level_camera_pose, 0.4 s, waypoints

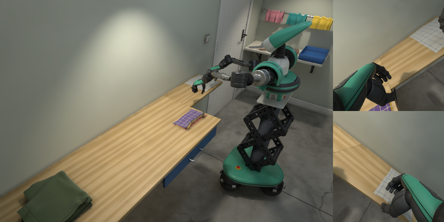R 412 934 1906, -5 100 -7, -83 0 56, 36, tips 15 21 124, 21 73 125, 4 72 125, -12 73 121, -27 75 109. L 271 931 1672, 5 100 5, 77 -1 -64, 37, tips 15 -21 125, 21 -72 125, 4 -73 125, -13 -73 122, -28 -75 109. Base. Camera 1924, 1 56 83, 100 -1 0
R603734726495600493417500556036t500500500i500500500m500500500r500500500l500500500 L568733668505600505577499436037t500500500i500500500m500500500r500500500l500500500 B500500500

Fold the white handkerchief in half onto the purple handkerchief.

R608738765496600493419501559036r500499500 Ll500501500
